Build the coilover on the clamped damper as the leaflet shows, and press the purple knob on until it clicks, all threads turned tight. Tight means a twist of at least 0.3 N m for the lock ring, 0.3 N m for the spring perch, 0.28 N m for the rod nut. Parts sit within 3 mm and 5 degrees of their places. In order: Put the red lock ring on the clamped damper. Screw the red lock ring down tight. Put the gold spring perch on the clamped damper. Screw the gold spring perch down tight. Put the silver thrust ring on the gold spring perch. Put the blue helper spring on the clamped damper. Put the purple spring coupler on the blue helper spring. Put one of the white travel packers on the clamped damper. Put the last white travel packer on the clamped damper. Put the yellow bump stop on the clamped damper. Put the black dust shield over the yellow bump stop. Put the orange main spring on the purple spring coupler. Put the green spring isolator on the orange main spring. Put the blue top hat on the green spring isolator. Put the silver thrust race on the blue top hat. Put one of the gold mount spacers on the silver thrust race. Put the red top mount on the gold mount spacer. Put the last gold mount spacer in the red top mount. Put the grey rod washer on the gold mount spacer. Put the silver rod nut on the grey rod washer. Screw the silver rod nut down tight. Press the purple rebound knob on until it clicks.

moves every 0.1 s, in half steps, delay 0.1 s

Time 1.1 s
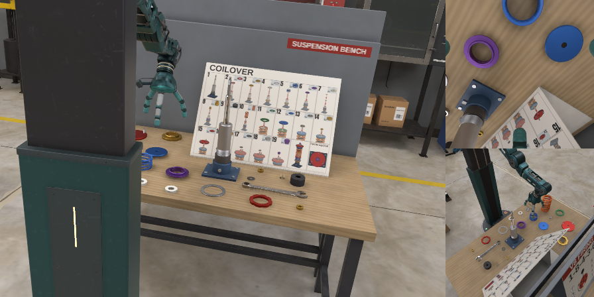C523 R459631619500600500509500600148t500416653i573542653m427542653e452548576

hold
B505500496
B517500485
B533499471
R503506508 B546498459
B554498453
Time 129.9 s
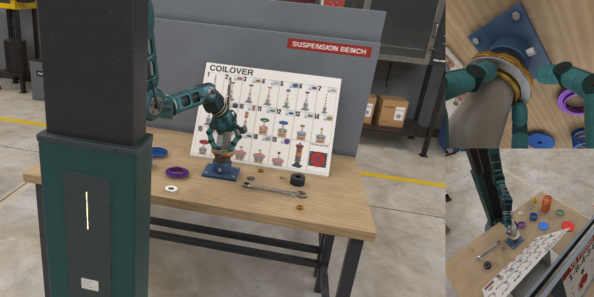C523 R516653602504598520406510468047t500465651i522513649m470517651e457594533

Rt500505499i501501501m506497499
Rt500498500i509505503m499500500
Rt500486501i521512504m488507501
Rt500478501i527516503m480511501
Rt500479501i523513501m479512501
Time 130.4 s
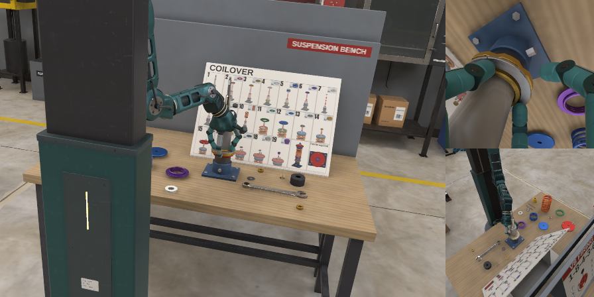C523 R516653602504598520406510468062t500458652i532519652m466520652e457594532

Rt500488500m485509500
Rm494503500
hold
Rm501500500
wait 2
R499494490
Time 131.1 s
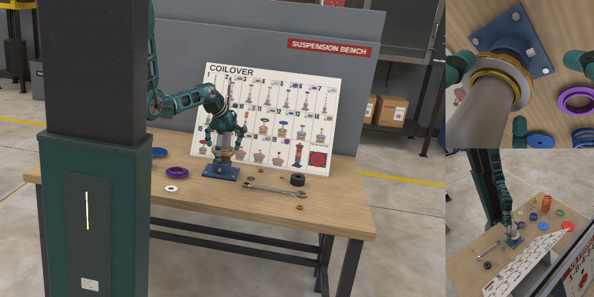C523 R516653602504598520406510468101t500442653i550529653m449530653e457594533

R496486476
R490474457
R483468444t500499500i501501500
R468472453498498502500
R450482471497496506500
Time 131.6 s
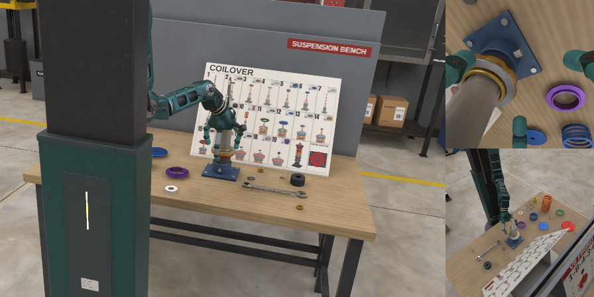C523 R514648594504598520406510468101t500442653i550529653m449529653e452595526

R426498499497496508500
R406514519497496508500
R393520530495494508500
R387522528495494506500
R384520521498494504500
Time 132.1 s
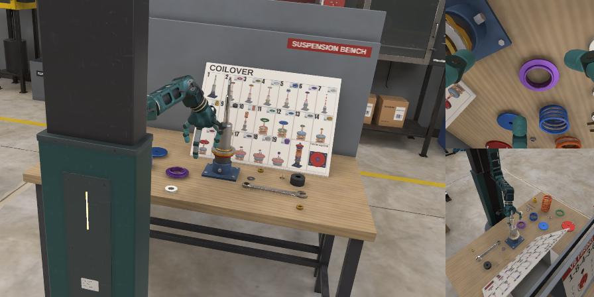C523 R493648594498598518407504464102t500441653i551530653m449529653e447595519

R382520517500494502500
R382520519504494500500
R384520521506494497500
R390516522509494495500
R397514523511494495500
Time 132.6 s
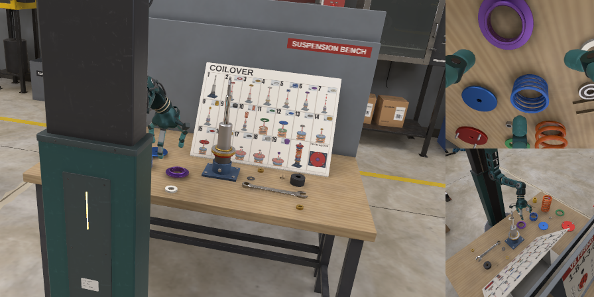C523 R462653599498598519409506459102t500441653i551530653m449529653e450595516

R420510519510494497500
R447506511508496497500
R474502504
R492500501
hold
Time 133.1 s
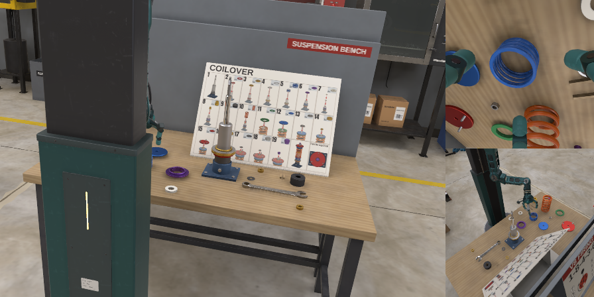C523 R443656603502597526411514457102t500441653i551530653m449529653e450595519

hold
R498512504
R495528506
R493544509
R493556511
